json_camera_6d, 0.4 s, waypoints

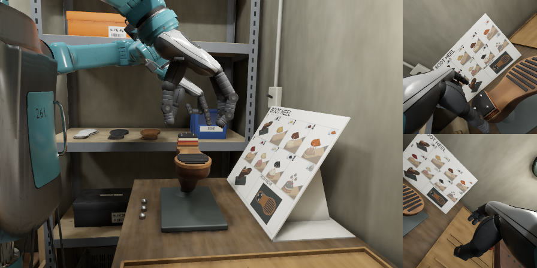R -10 -26 486, -2 99 15, 99 0 14, 69, tips 15 5 124, 21 89 126, 4 89 125. L -34 -35 833, -2 99 15, -99 0 -15, 69, tips 15 11 123, 15 -103 124, 6 -44 75. Base. Camera 314, 2 -99 -15
{"right": {"position": [-0.010, -0.026, 0.486], "rotation": [-0.141, -0.151, 0.978, 0.990, 0.001, 0.143], "gripper": 0.069, "thumb": [0.015, 0.005, 0.124], "index": [0.021, 0.089, 0.126], "middle": [0.004, 0.089, 0.125]}, "left": {"position": [-0.034, -0.035, 0.833], "rotation": [0.144, 0.151, -0.978, -0.989, 0.000, -0.145], "gripper": 0.069, "thumb": [0.015, 0.011, 0.123], "index": [0.015, -0.103, 0.124], "middle": [0.006, -0.044, 0.075]}, "base": [0.000, 0.000, 0.000]}

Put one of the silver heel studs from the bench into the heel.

{"right": {"position": [-0.010, -0.026, 0.486], "rotation": [-0.141, -0.151, 0.978, 0.990, 0.001, 0.143], "gripper": 0.069, "thumb": [0.016, 0.004, 0.124], "index": [0.021, 0.089, 0.126], "middle": [0.004, 0.088, 0.125]}, "left": {"position": [-0.055, -0.037, 0.822], "rotation": [0.143, 0.151, -0.978, -0.989, 0.000, -0.145], "gripper": 0.044, "thumb": [0.015, -0.002, 0.125], "index": [0.016, -0.078, 0.107], "middle": [0.006, -0.043, 0.075]}, "base": [0.000, 0.000, 0.000]}
